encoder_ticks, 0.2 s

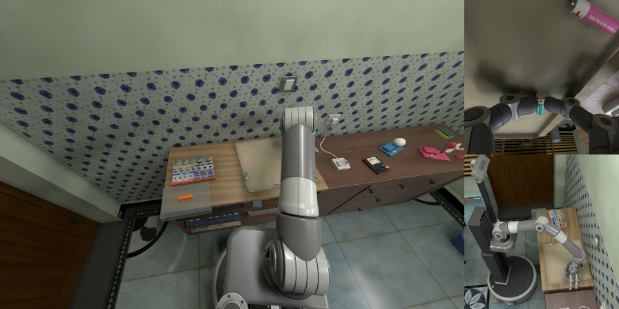R joints 2 62 -17 68 -28 78 32, 646 -219 865, -31 -30 -90, 49 -87 12, 7, tips 0 -17 158, 30 118 162, 0 13 160, -30 117 163. Torso joints 789. Base. Camera 16 162 1652, 62 4 -78, 7 -100 0
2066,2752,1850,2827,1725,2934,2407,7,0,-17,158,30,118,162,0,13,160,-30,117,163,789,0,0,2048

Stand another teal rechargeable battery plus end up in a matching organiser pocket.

2066,2751,1850,2827,1725,2934,2407,0,0,-16,157,30,115,164,0,9,159,-30,116,164,789,0,0,2048
